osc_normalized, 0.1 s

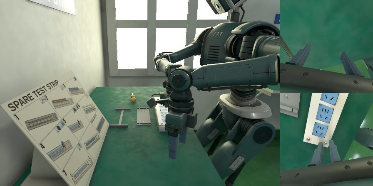R 311 153 57, -2 -5 -100, -86 -50 4, 16. L 341 410 86, 0 0 -100, -50 -87 0, 80. Base. Camera 453 887 402, 0 -96 -30, -100 0 0

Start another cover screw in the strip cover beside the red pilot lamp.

[-0.002, -0.133, 0.010, 0.005, 0.005, 0.124, 0.64, 0.000, 0.000, 0.000, 0.000, 0.000, 0.000, -0.45, 0.000, 0.000, 0.000]
